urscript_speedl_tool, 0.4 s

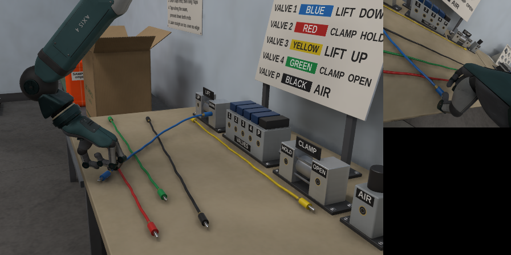R -197 385 827, 2 100 9, 98 0 -21, 8, tips 18 31 105, 18 64 106, 6 44 73. Base. Camera 406, 0 32 95, 100 -1 0

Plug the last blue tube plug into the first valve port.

speedl(in_tool([0.013, 0.005, 0.037, 0.00, 0.01, -0.06]), a=5)
rq_move(230)
set_thumb([0.000, -0.011, 0.007])
set_index([-0.003, 0.010, 0.005])
set_middle([-0.001, 0.000, 0.005])
set_base([0.000, 0.000, 0.000])
